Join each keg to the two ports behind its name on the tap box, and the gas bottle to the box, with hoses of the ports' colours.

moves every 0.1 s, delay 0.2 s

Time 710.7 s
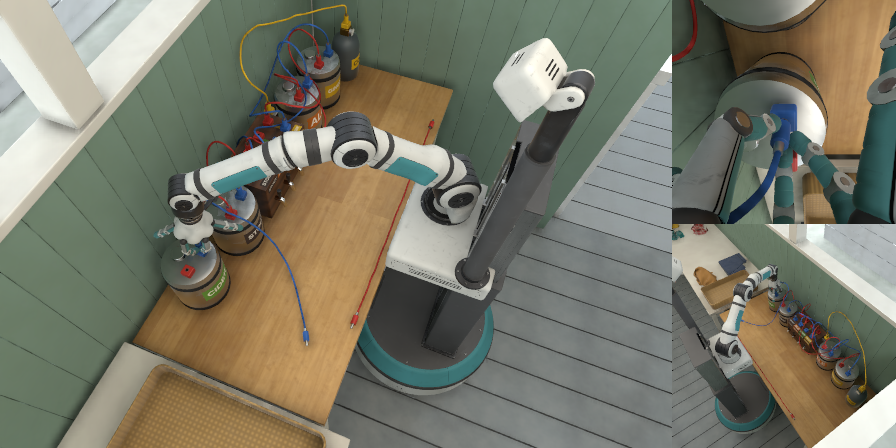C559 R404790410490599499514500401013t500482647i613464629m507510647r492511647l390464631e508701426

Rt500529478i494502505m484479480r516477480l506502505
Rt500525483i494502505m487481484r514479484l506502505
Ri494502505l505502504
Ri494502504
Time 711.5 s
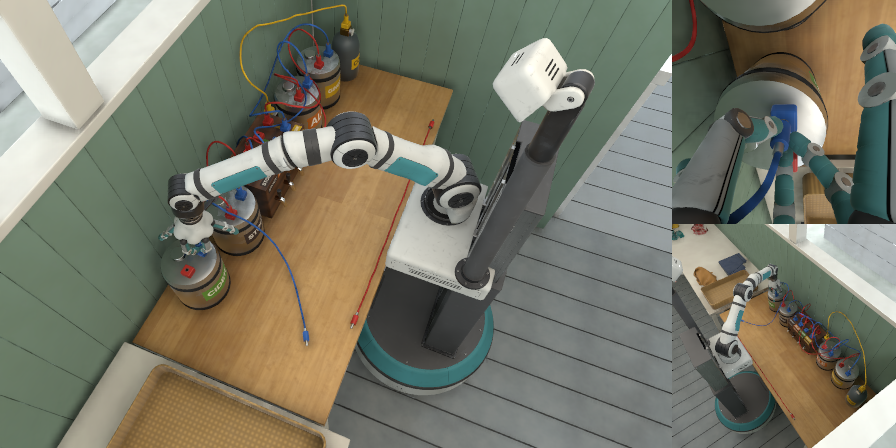C559 R404791410490599499514500401010t500484646i598468641m506509646r493511646l400468640e508701426

Ri495501503
Ri497501501l495498496
Ri495502502l502500501
Ri484505507l506502504
Ri478507508l521507511
Ri478507507l521507511
Ri477507505l520507509
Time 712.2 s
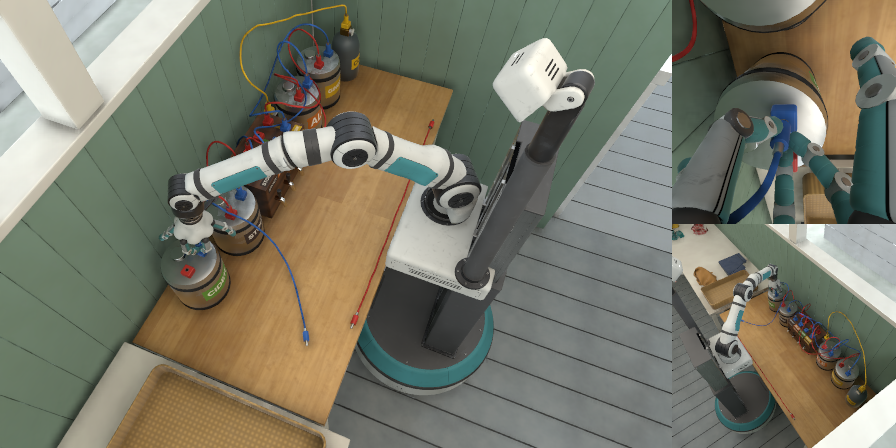C559 R404791410490599499514500401010t500484646i589471645m506509646r493511646l403468642e508701426

Ri480507503l517505505
Ri483505501l510503503
Ri488504499
hold
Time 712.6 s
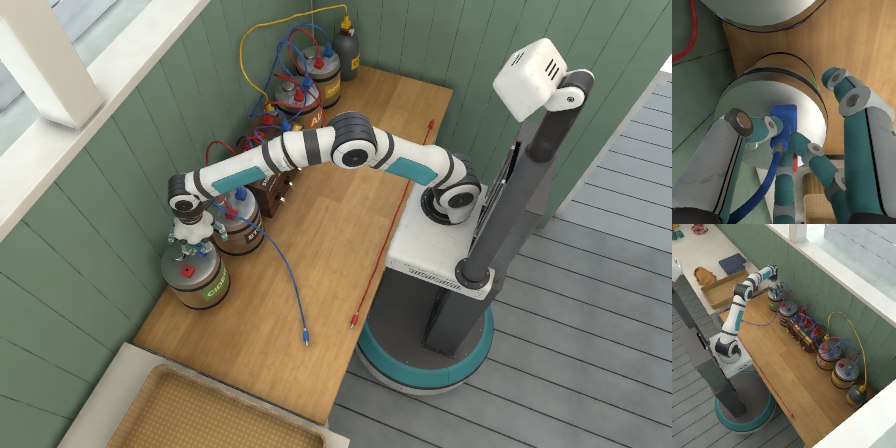C559 R404791410490599499514500401010t500484646i559481653m506509646r493511646l428477653e508701426

hold
Rt500515496i492503498m490486488r510486490l505502500
Rt500523490i492503498m488484487r511484487
Ri492502497l505502500
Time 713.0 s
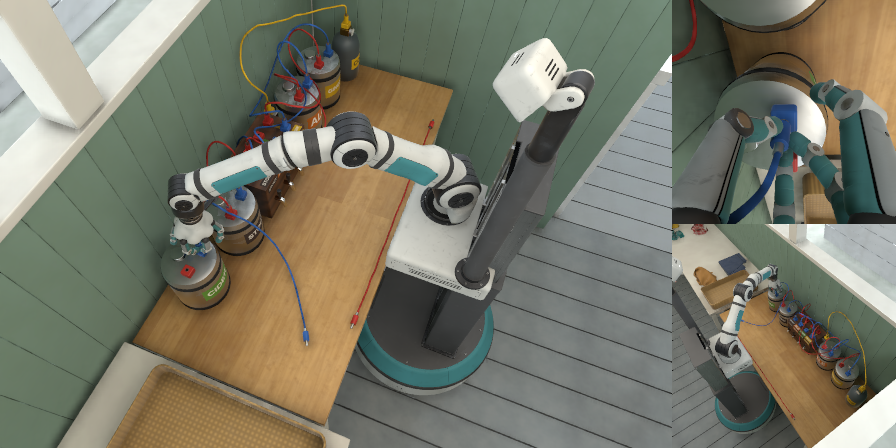C559 R404791410490599499514500401010t500484646i550484652m506509646r493511646l431477654e508701426

Rt500523489i494502497l507502500
Ri494502497l507502500
Rm488484487l507502500
R501500499l507502499
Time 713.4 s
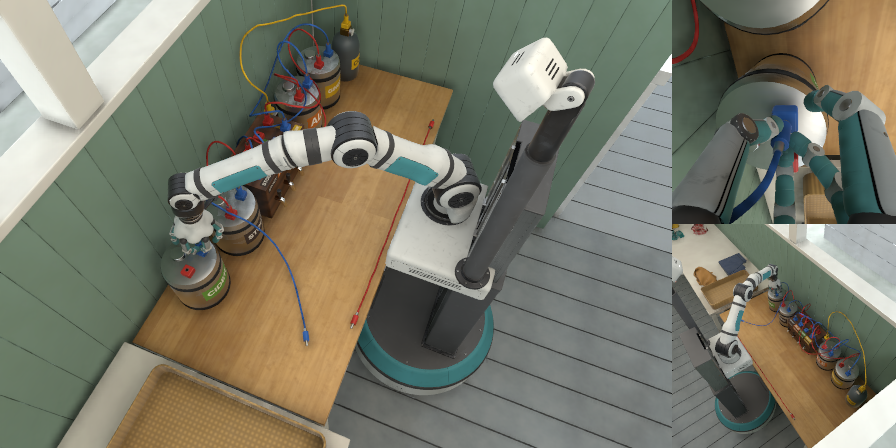C559 R404790410490599499514501401011t500485649i540487649m507510647r493512647l439480654e508701426

hold
hold
Rt500516491i561480493m494492495r505491495l443482478
Rt500528481i569478487m488483487r511482487l447483481
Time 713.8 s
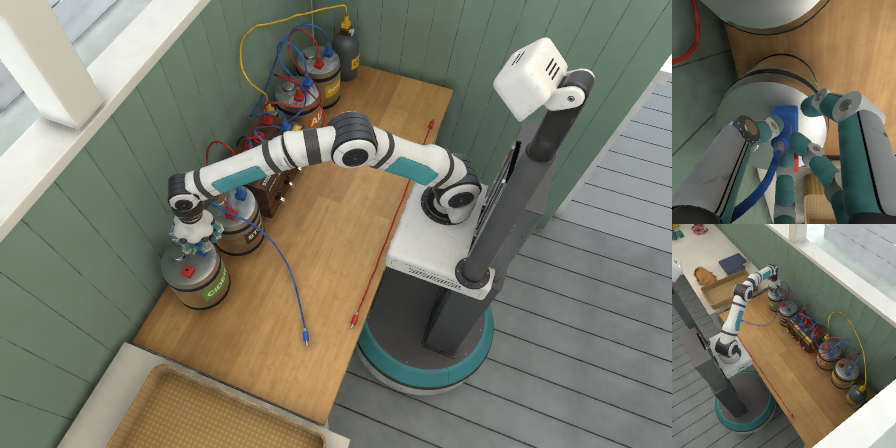C559 R404790410490599499514501401011t500485649i537488647m507510647r493512647l447482653e508701426

Rt500539468i555482488m482474475r518473476l462488485
Rt500540466i517495493m480470471r520470472
Ri497501502r520470471l499500499
hold
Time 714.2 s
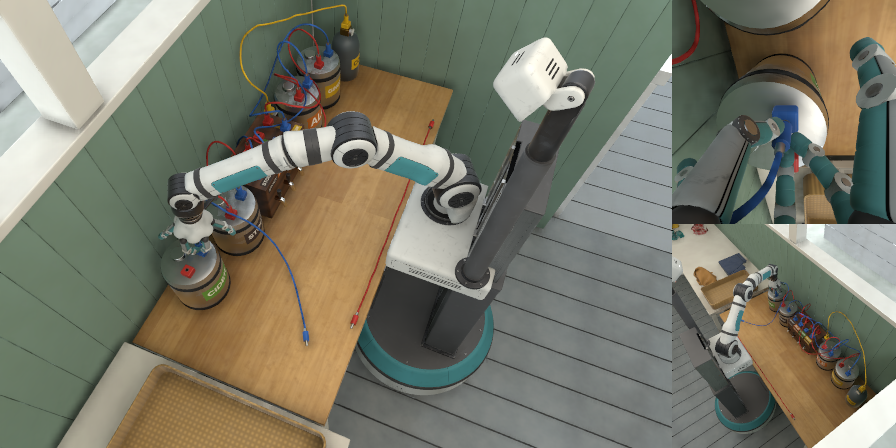C559 R404790410490599499514501401011t500487648i597469641m507511647r493513647l399467639e508701426

Ri495502503l497499498
Ri495501502
hold
Ri496501502
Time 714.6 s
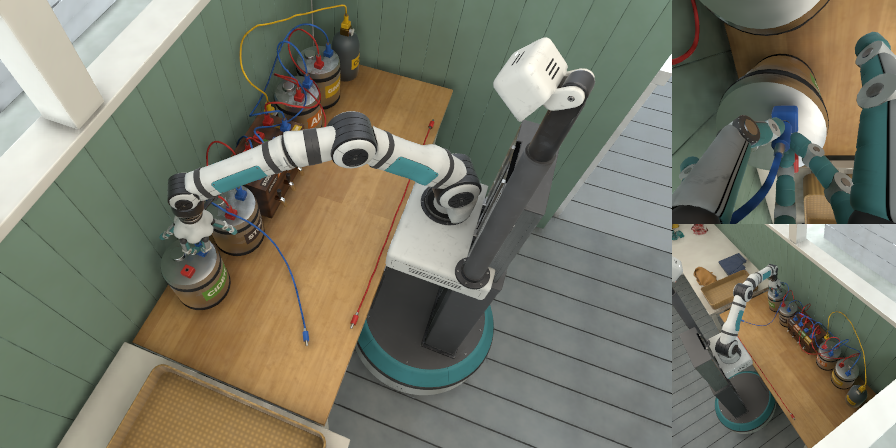C559 R404790410490599499514501401010t500487648i592470644m506510647r493513647l402468641e508701426

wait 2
Rt500538467i495502501l501500500
Ri482506506
Ri478507507l518506509
Ri477507506l522507510
Ri477507503l520506508
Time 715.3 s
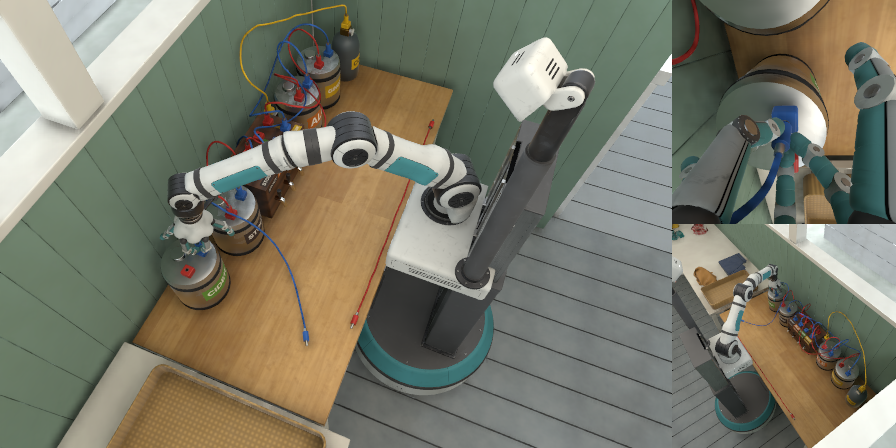C559 R404790410490599499514501401010t500487648i580474648m506511647r493513647l406469644e508701426

Ri477508502
Ri480507500
Ri484505498
Ri490503498
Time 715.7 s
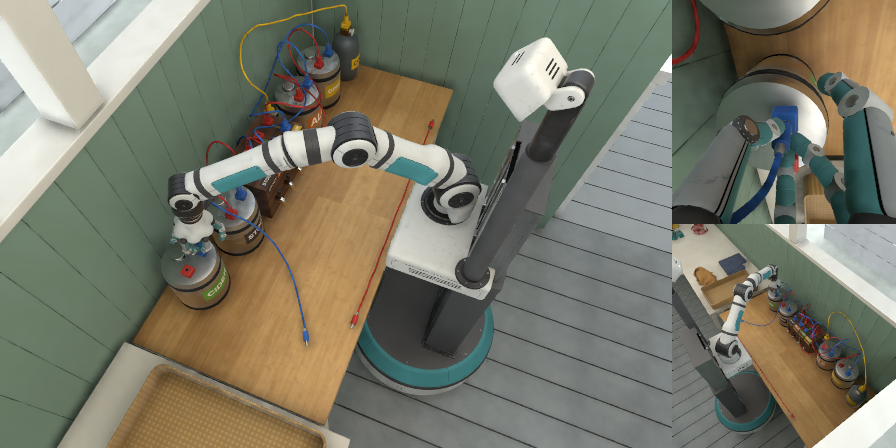C559 R404790410490599499514501401010t500487648i556481653m506511647r493513647l432478655e508701426

hold
hold
R501490498
R501479498
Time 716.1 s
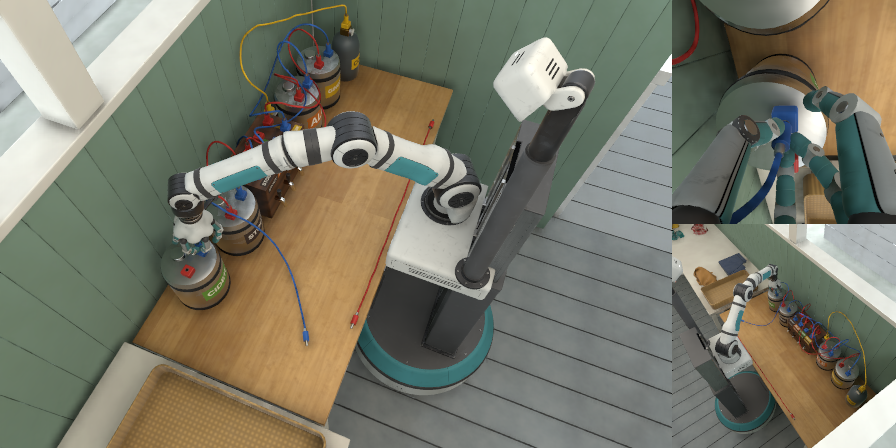C559 R404790410490599499514501401010t500487648i541486651m506510647r493513647l434478655e508701426

R503460499499500500500
R511448501
R530450506500502498500
R551459509500503497500
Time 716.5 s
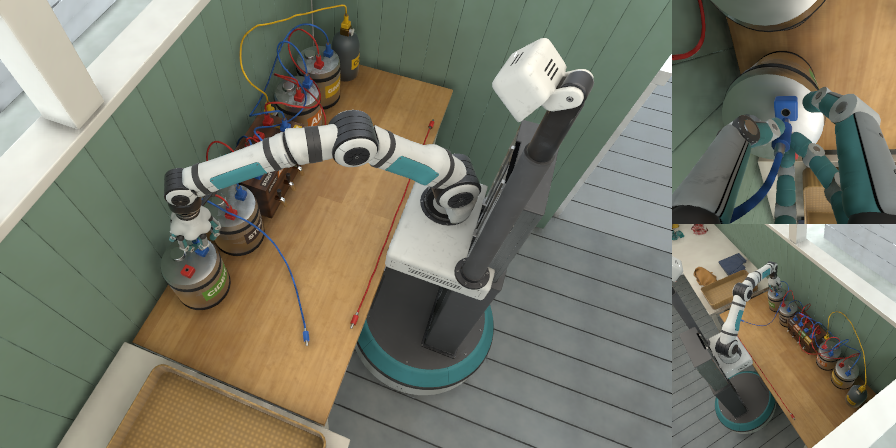C559 R404779409490599499514500401010t500487648i541487651m507510647r494513647l434478655e511697426

R564467514500504497500
R569472519500504496500
R568477527500504496500
R565481534500505496500
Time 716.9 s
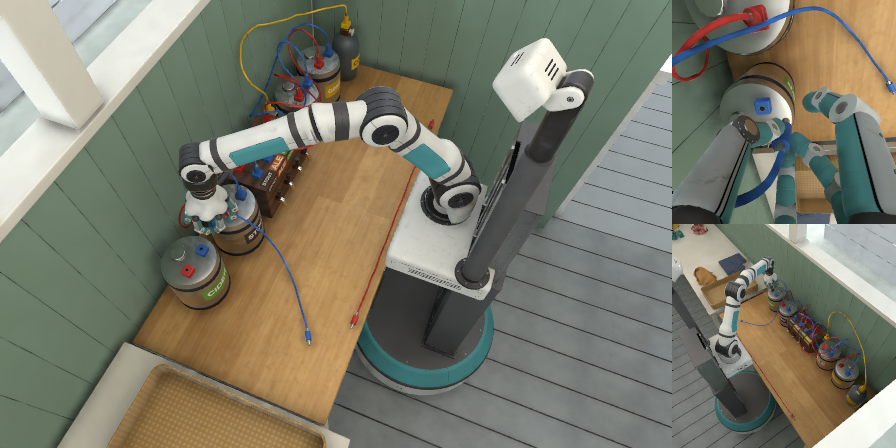C559 R422764413492600499510500401010t500487648i541487651m507510647r494513647l434478655e526683428

R560485544501508496500
R555487552501510497500
R546489560500513498500
R539491565500515499500
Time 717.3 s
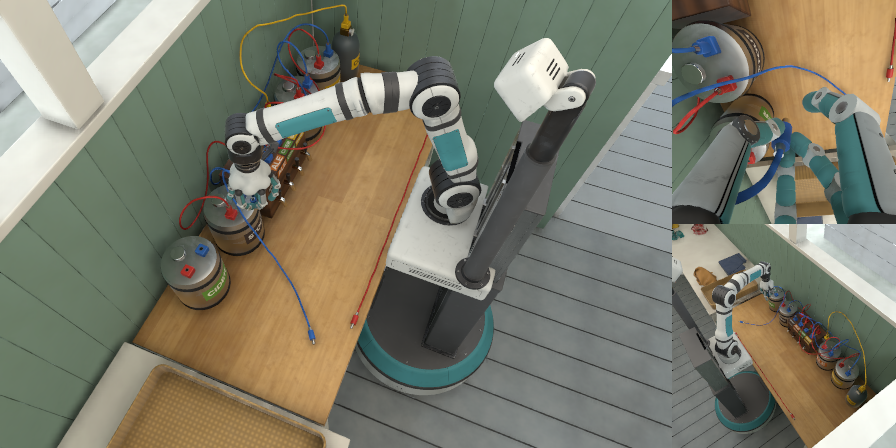C559 R452756429497600500500500400010t500487648i541487651m507510647r494513647l434478655e556669435

R531493570501517499500
R524495573501518500500
R514498576501518502500
R505502577502518504500
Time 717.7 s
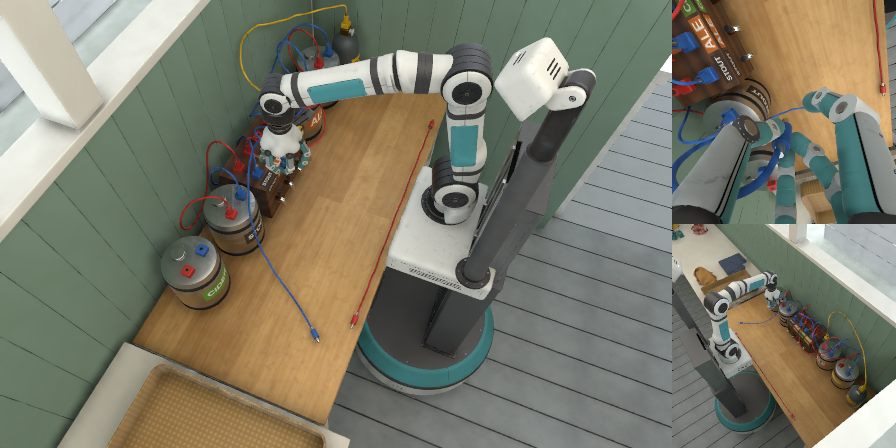C559 R466752452498600500481499402010t500487648i541487651m507510647r494513647l434478655e566667438

R493507575503516505500
R482512572504513505500
R470517568504509506500
R463523561504507506500
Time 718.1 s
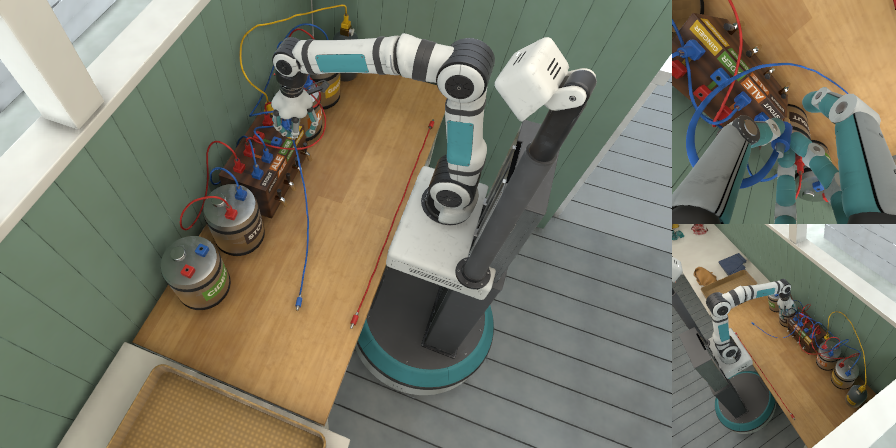C559 R468753483493600502457499410010t500487648i541487651m507510647r494513647l434478655e564668442

R467535546504504505500
R476547530503502503500
R488549515502501502500
R496545506
